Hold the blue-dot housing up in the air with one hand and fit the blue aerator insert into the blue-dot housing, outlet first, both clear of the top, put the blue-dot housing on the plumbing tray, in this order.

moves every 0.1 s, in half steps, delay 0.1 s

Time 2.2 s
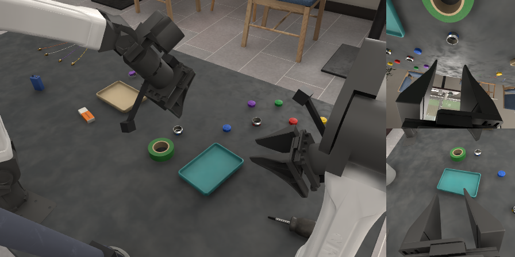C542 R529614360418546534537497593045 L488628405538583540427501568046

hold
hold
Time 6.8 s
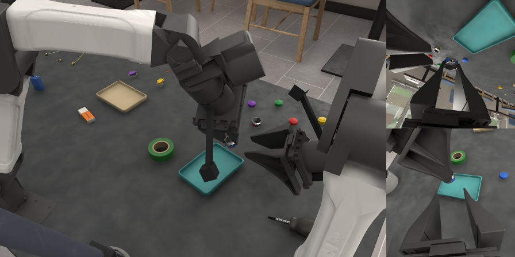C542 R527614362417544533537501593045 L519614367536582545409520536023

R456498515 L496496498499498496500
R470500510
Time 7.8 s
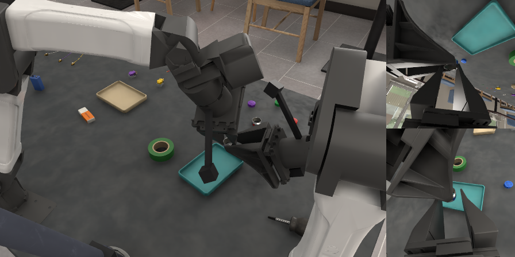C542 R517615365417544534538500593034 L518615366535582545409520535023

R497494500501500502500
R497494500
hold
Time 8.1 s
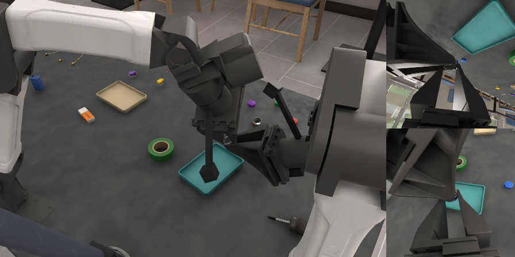C542 R517615365417544533537500593023 L518615367535582546408520535023

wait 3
L502490499498500497515
hold
hold
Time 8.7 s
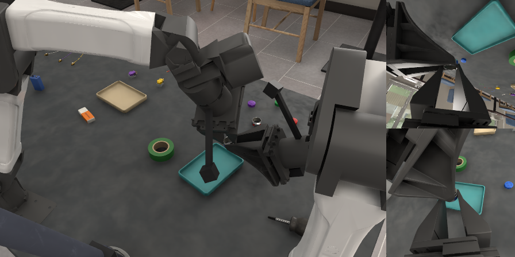C542 R517615365417544533537500593023 L518615367535582546408520534027

hold
L502486496
L500478497498502497500
L497464502
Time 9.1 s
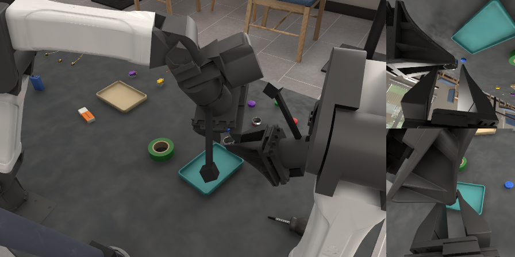C542 R517615365417544533537500593023 L518615367535582546408520534038

L493446508500504497500
L497446532503510500500
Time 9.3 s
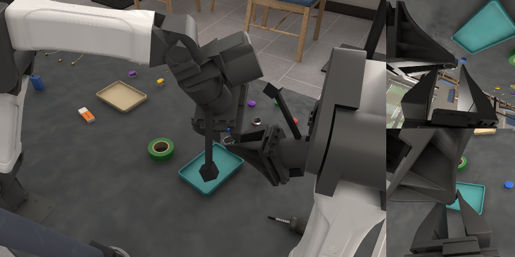C542 R517615365417544533537500593023 L518614367535582546408520535038

L503462570505520504500
L506500601507528510500
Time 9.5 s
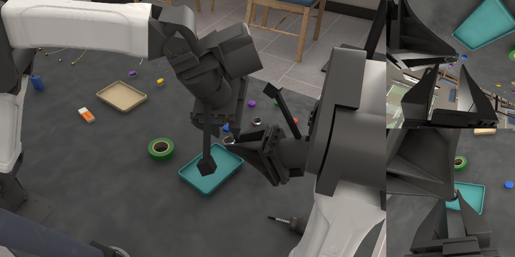C542 R517615365417544533537500593023 L517611368535582546409519536038

L504550615509536516500
L506590614510542517500
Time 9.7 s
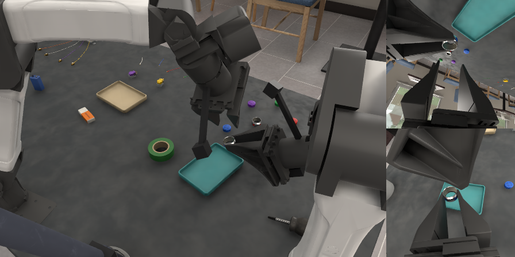C542 R517615365417544533537500593023 L517609376536582545411516544038

L505618609510544520500
L501624602510542520500
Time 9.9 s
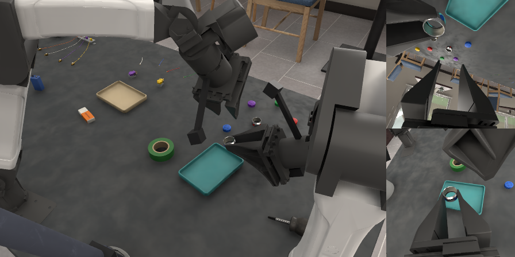C542 R517615365417544533537500593023 L518614386539581543417511554038

L501612592509536518500
L499590576506530515500
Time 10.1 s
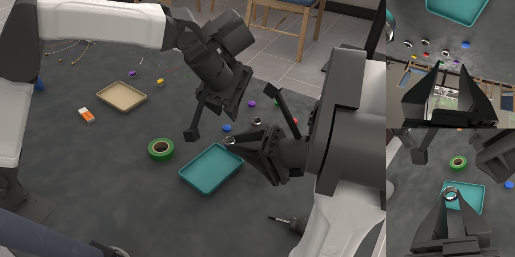C542 R517615365417544533537500593023 L519623395540582541424505564038

L501570562506524511500
L500554543503516508500
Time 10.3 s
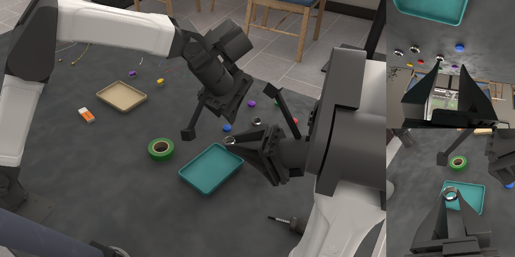C542 R517615365417544533537500593023 L519631401540583539430500571038

hold
L496526511498504504500
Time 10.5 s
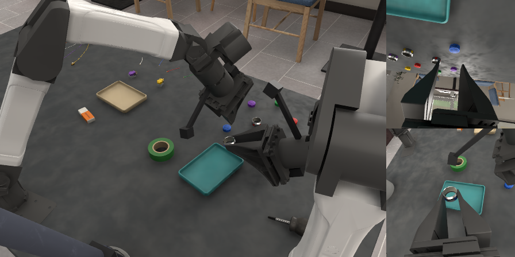C542 R517615365417544533537500593023 L520634405541583539434498575038

hold
hold
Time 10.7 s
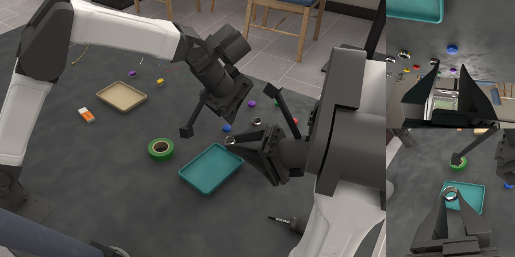C542 R517615365417544533537500593023 L520635406541583538435497576038

L505518506498500501500
L512520509500500500500
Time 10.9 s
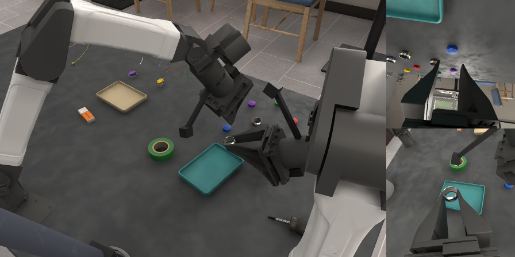C542 R517615365417544533537500593023 L520635406541583538435497576038

L507534510498500501500
L504542509498500501500
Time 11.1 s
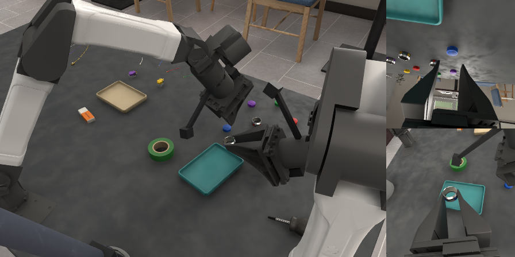C542 R517615365417544533537500593023 L520637406541583538435497576038

L503540510
L500534507
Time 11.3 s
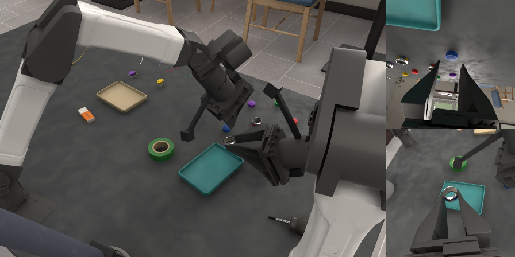C542 R517615365417544533537500593023 L520639407540584537435497576038

L498530504
L496528501
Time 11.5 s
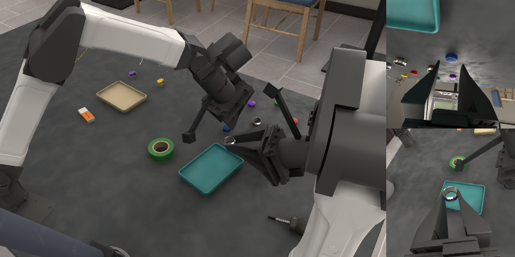C542 R517615365417544533537500593023 L521641408541583538435498576038

hold
hold
